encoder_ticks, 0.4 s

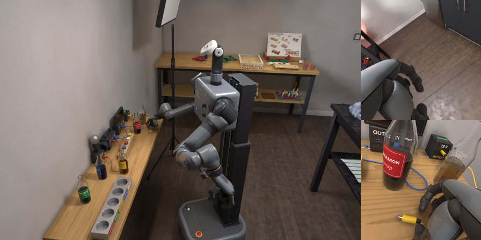R joints -40 36 1 121 2 -55 84, 348 -461 16, 19 19 -96, 50 -86 -7, 11, tips 17 27 108, 26 66 109, 6 43 75, -13 40 67. L joints 47 0 74 114 -70 -104 61, 258 581 250, 26 3 -96, 85 -49 21, 10, tips 17 -28 108, 26 -65 109, 6 -44 75, -13 -41 67. Torso joints 716. Base. Camera 631 1294 1084, -24 -84 -49, -96 28 1
1596,2460,2054,3421,2068,1427,3006,11,17,27,108,26,66,109,6,43,75,-13,40,67,2582,2052,2890,3347,1250,860,2741,10,17,-28,108,26,-65,109,6,-44,75,-13,-41,67,716,0,0,2048

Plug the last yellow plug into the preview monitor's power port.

1604,2454,2046,3399,2063,1444,3002,11,17,27,108,25,66,109,6,43,75,-13,41,66,2582,2052,2890,3347,1250,860,2741,10,17,-28,108,26,-65,109,6,-44,74,-13,-41,67,716,0,0,2048
